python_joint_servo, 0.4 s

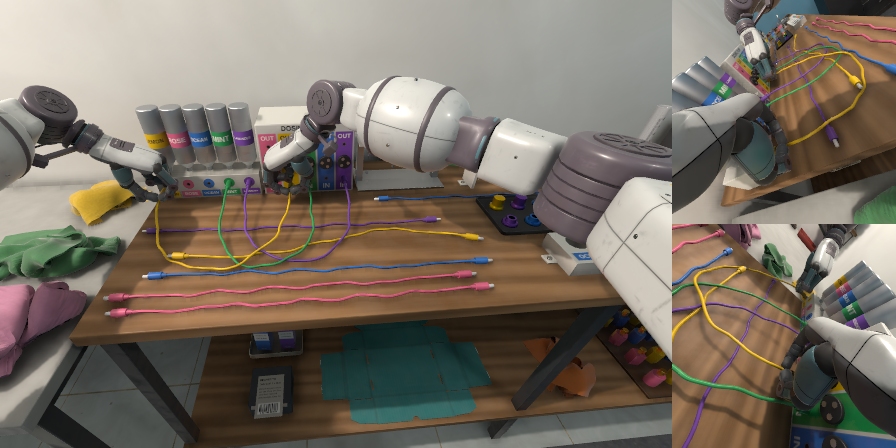R joints 120 21 -84 69 98 -57 -41, 917 53 837, 18 -5 -98, 16 99 -3, 0, tips 24 48 134, 28 68 136, 9 55 88. L joints 119 47 -83 56 126 -73 -82, 914 363 837, 12 -8 -99, -13 99 -10, 0, tips 25 -50 134, 29 -67 136, 8 -56 78. Torso joints 286. Base. Head -5 38. Camera 262 -7 1248, 78 -6 -62, -8 -100 0
right.servo_j([2.100, 0.374, -1.466, 1.205, 1.703, -1.002, -0.722])
right.gripper.move(0.000)
right.move_thumb(0.024, 0.048, 0.134)
right.move_index(0.028, 0.068, 0.136)
right.move_middle(0.009, 0.055, 0.088)
left.servo_j([2.083, 0.812, -1.453, 0.977, 2.194, -1.276, -1.426])
left.gripper.move(0.000)
left.move_thumb(0.025, -0.050, 0.134)
left.move_index(0.029, -0.067, 0.136)
left.move_middle(0.008, -0.056, 0.078)
torso.move(0.286)
base.move(0.000, 0.000, 0.000)
head.move(-0.080, 0.666)

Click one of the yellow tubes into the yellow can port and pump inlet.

right.servo_j([2.109, 0.350, -1.478, 1.151, 1.724, -1.007, -0.754])
right.move_thumb(0.024, 0.052, 0.131)
right.move_index(0.028, 0.064, 0.134)
right.move_middle(0.009, 0.054, 0.088)
left.servo_j([2.088, 0.778, -1.455, 0.919, 2.189, -1.292, -1.444])
left.move_thumb(0.026, -0.064, 0.126)
left.move_index(0.030, -0.054, 0.128)
left.move_middle(0.009, -0.057, 0.078)
head.move(-0.079, 0.666)
